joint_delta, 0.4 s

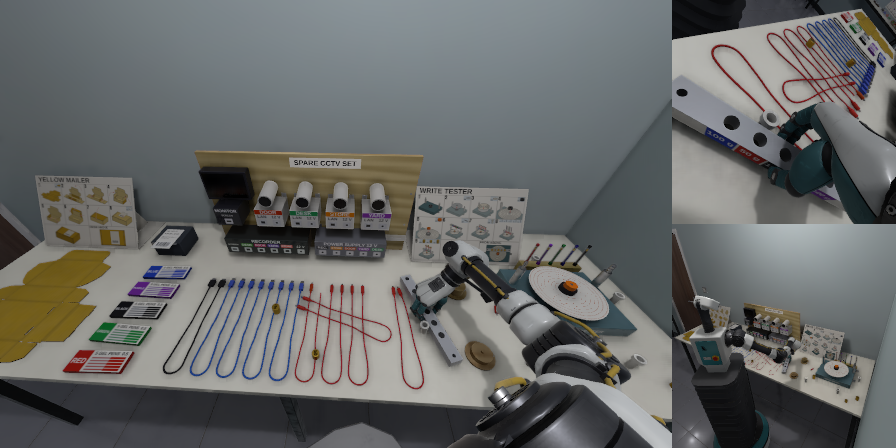R joints 3 55 74 90 -86 -94, 323 -496 37, -3 -3 -100, 21 98 -3, 30, tips 15 24 124, 23 69 125, 7 69 125, -9 41 58, -21 40 52. Torso joints 423. Base. Camera 71 -47 738, 70 -35 -62, -45 -89 0

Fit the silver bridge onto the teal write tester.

R417602648515606775485t502525492i499489497m499487495r499501499l500501499 B500500500
